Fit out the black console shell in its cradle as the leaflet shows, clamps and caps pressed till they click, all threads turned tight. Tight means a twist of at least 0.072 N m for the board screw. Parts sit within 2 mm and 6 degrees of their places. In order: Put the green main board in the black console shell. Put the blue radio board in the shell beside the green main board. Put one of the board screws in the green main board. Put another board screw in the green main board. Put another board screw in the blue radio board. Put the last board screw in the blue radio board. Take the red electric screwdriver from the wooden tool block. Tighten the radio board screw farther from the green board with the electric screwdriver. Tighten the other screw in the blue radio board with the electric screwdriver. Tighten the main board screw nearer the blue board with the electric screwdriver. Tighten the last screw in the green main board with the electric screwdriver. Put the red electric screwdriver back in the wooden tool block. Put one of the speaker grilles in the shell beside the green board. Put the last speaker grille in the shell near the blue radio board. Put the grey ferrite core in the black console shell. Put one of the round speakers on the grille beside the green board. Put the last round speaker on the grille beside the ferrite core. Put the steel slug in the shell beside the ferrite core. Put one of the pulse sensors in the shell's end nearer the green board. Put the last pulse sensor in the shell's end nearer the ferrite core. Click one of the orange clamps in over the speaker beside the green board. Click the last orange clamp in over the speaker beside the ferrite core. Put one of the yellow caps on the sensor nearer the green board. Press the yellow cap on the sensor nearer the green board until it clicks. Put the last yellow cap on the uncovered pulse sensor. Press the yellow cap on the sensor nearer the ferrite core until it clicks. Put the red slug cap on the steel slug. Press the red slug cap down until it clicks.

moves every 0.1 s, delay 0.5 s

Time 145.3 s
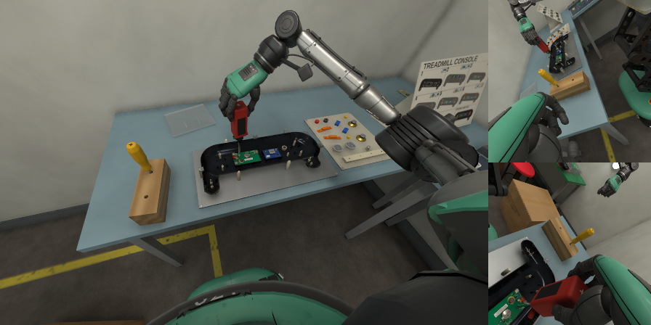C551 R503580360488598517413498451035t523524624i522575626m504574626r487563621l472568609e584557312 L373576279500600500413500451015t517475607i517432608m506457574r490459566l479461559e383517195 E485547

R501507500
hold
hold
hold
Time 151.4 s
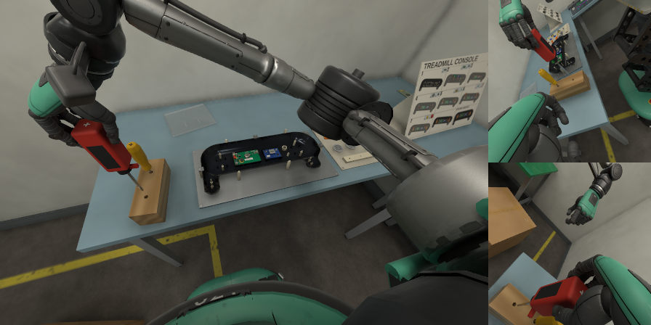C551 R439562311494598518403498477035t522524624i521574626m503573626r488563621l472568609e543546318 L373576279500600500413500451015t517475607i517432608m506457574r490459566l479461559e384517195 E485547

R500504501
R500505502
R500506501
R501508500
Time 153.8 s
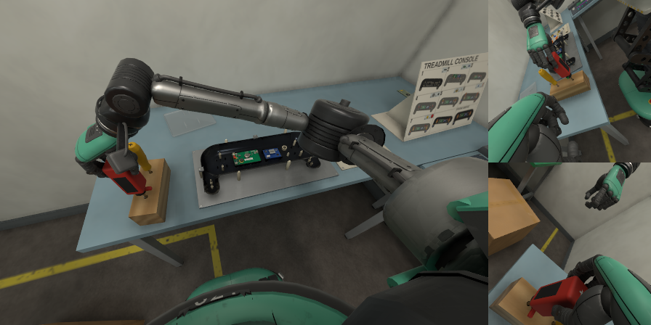C552 R438583311493598518403497477035t523524624i521574626m503573626r488562621l472568609e545557316 L373576278500600500413500451015t517475607i517432608m506457574r490459566l479461559e383517195 E485547

Rt499499500i500502500m500502500r500503500l500503500
Rt499498500i500502500m500502500r500504500l500504500
Rt496490499i500508499m500507499r500511500l500511500
R500500500t494487500i500512499m501511499r500516501l501513500
Rt494488500m501511499r500514501l500516500
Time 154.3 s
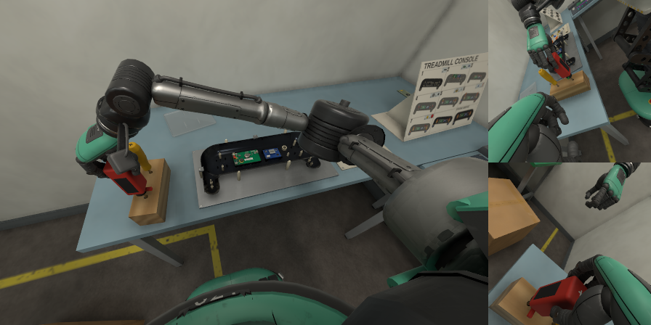C552 R438584311493598518403497477040t524521624i521576626m503575626r488563621l472569609e546557316 L373576278500600500413500451015t517475607i517432608m506457574r490459566l479461559e383517195 E485547

Rt495494501i500505500m501505500r500513500
Rt497498500i499499500
Rm500499500l501500500
R500498500
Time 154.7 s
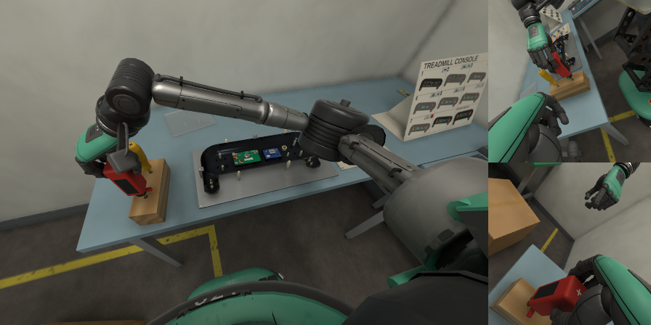C552 R438583311493598518403497477049t522516624i522581626m503580626r488570621l472576610e546557316 L373576279500600500413500451015t517475607i517432608m506457574r490459566l479461559e383517195 E485547

R500495500i500499500l500501500
R500491500
R500487500
R500483500
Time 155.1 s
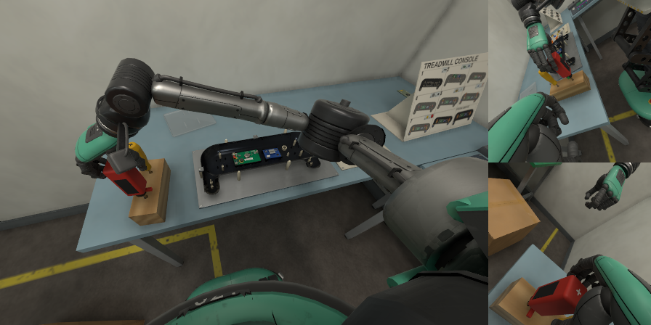C552 R438583311493598518403497477065t516507624i521587625m504587626r488586621l472589609e546557316 L373576279500600500413500451015t517475607i517432608m506457574r490459566l479461559e383517195 E485547

R501479500
R501478499
R500477499e497485503
R500482500
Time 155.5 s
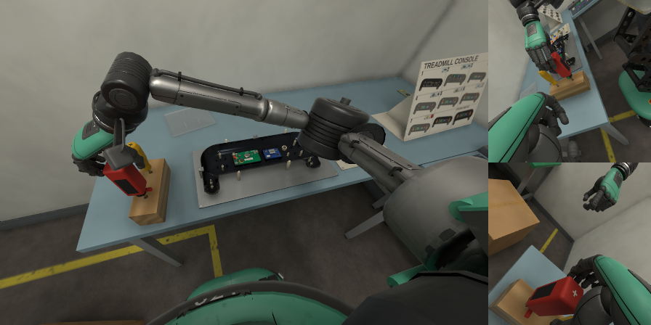C552 R438581311493598518403497477064t516507624i521586625m504587625r488587621l472589609e545556316 L373576278500600500413500451015t517475607i517432608m506457574r490459566l479461559e383517195 E485547

R500491500
hold
hold
hold
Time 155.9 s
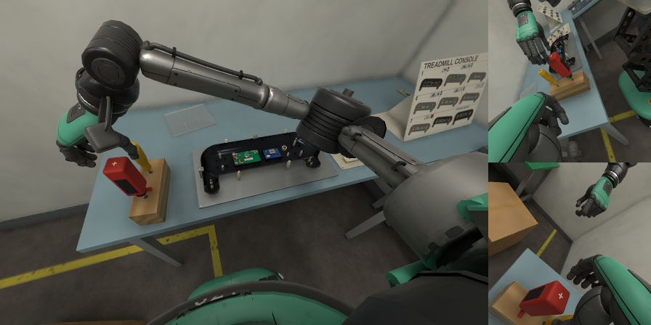C552 R438571311493598518403497477064t516507624i521586625m504587625r488587621l472589609e544550317 L373576278500600500413500451015t517475607i517432608m506457574r490459566l479461559e383517195 E485547

Ri500501500m500499500l500502499
Rt500495501i499506501m500488496r500494499l500499500
Rt500488501i497513501m501466479r500476491l502482501
Rt499484499i495515499m501461461r501458469l506458487
Rt500486498i496512497m501471459r502461455l507453462
Rt500491498r502479456l503472452
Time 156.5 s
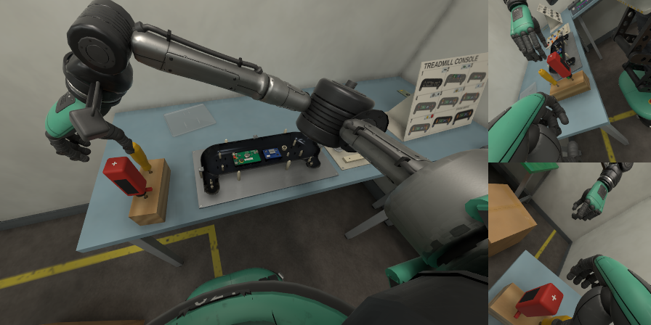C552 R438568311493598518403497477064t516507624i521586625m504587625r488587621l472589609e543549318 L373576278500600500413500451015t517475607i517432608m506457574r490459566l479461559e383517195 E485547

Rm501497490r501495475l501492466
Rm501499494r501499494l499502484
Rm501500495r500500498l500501495
R501491500t500505501i499496500r500500498l500501497
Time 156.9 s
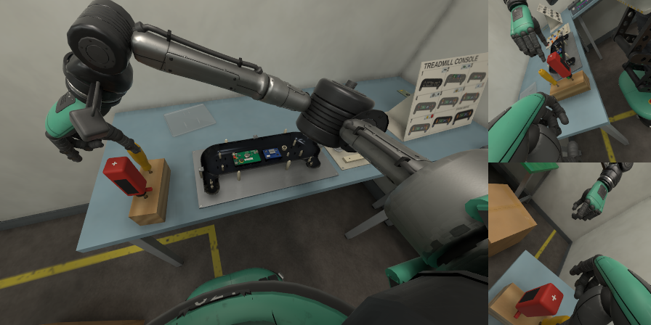C552 R438568311493598518403497477066t515494624i517601625m505549597r489552602l477556605e543549318 L373576278500600500413500451015t517475607i517432608m506457574r490459566l479461559e383517195 E485547

R503475501t500511501i499490500
R514470506500502500500t500512501i500491500r500500498
R532478512499504500500t500514501i500495499
R546488518498506500500t500513500i500493499
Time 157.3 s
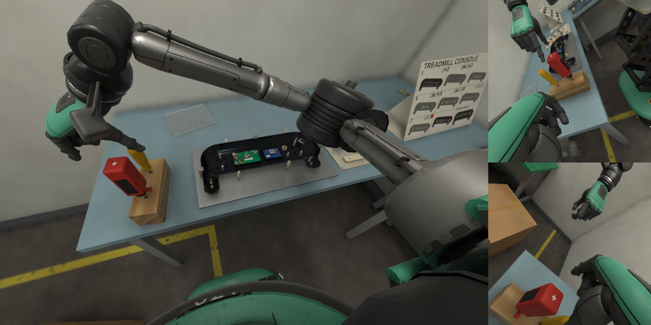C552 R438568311493598518403497477069t515488623i516601625m506543577r490540569l478539562e543549318 L373576278500600500413500451015t517475607i517432608m506457574r490459566l479461559e383517195 E485547

R551496520498507500500t500512500i500490500
R552500520498507499500t500504500i500496500l501500499
R551501520498506499500t500518498i501482498m500500498r500501498l501500498
R550500520498506499500t500503500i500497500m500501500r500501500l501500500
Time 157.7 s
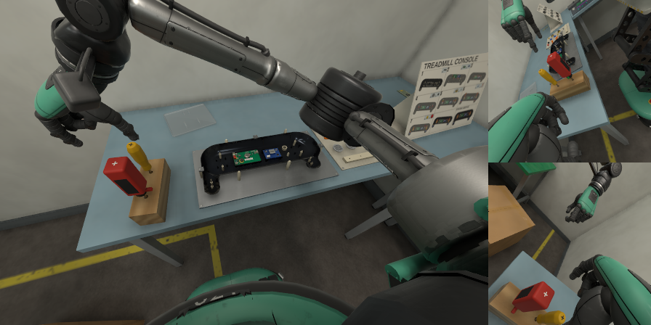C552 R443559313493598518402497479053t515499624i515591626m507543575r490540566l478539560e544545319 L373576279500600500413500451015t517475607i517432608m506457574r490459566l479461559e383517195 E485547

R551500520497507499500t501513498i501486498m500500499r500500499l500500499e547501489
R552500520497507499500t500494501i500506501m500500501r500500501l500500501
R552500520498507499500
R551501520498507499500t499493501i499508501r500500501
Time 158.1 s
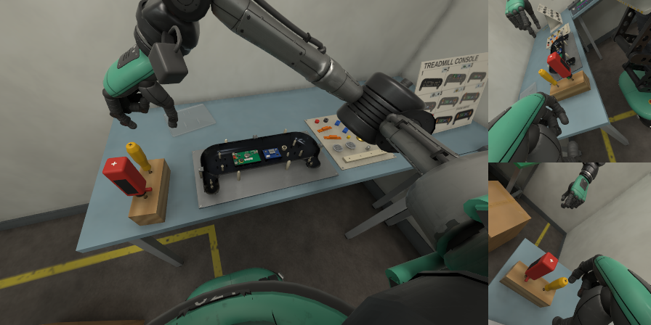C552 R464557321494599516401496489038t515510625i515583626m507543575r490540566l479539560e563547319 L373576278500600500413500451015t517475607i517432608m506457574r490459566l479461559e383517195 E485547

R551501520498506500500
R551500520498506500500
R551500520498507499500
R551500520498507499500
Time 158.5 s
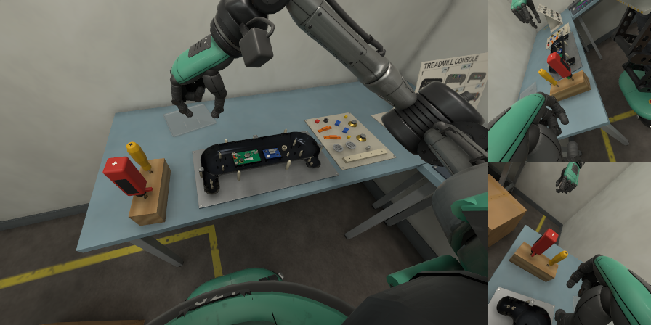C552 R487557330496599514400496500025t516519624i516575625m507543574r490540565l479539559e583549314 L373576278500600500413500451015t517475607i517432608m506457574r490459566l479461559e383517195 E485547

R551500520498507499500e529489474
R551500520498507499500e525488475
R551500520498507500500e522490475
R551500520498506500500e518490478
